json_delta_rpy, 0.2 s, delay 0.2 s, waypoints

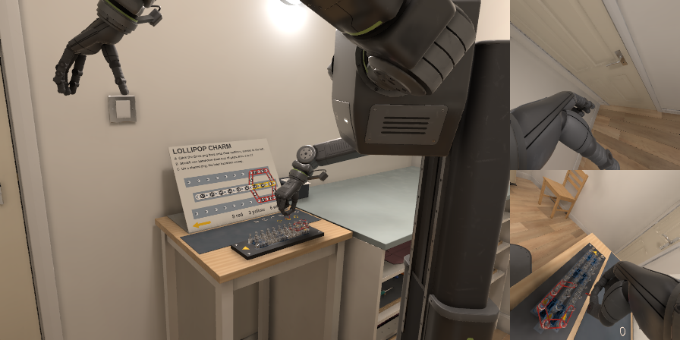R 212 -386 66, -1 0 -100, 76 65 -1, 0, tips 14 36 92, 16 44 93, 5 38 53, -8 36 47, -18 35 42. L 569 71 461, 0 0 -100, -100 0 0, 81, tips 13 10 103, 18 -89 104, 3 -89 105, -11 -90 102, -24 -88 86. Base. Camera 238 682 466, 7 -97 -23, -100 -8 1

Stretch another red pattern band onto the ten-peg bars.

{"right": {"position": {"x": -0.1, "y": 14.4, "z": -18.1}, "rotation": {"roll": -0.3, "pitch": -0.3, "yaw": -0.8}, "thumb": {"thumb_x": 1.5, "thumb_y": 6.9, "thumb_z": -4.0}, "index": {"index_x": 1.5, "index_y": -8.0, "index_z": -5.1}, "middle": {"middle_x": 0.0, "middle_y": -1.0, "middle_z": 0.9}, "ring": {"ring_x": -0.5, "ring_y": -0.5, "ring_z": -0.4}, "little": {"little_x": 0.6, "little_y": -0.7, "little_z": 0.6}}, "left": {"position": {"x": -0.2, "y": 0.0, "z": 0.1}, "rotation": {"roll": 0.0, "pitch": -0.1, "yaw": 0.0}}, "base": {"forward": 0.2, "left": -0.4, "turn_left": 0.0}}
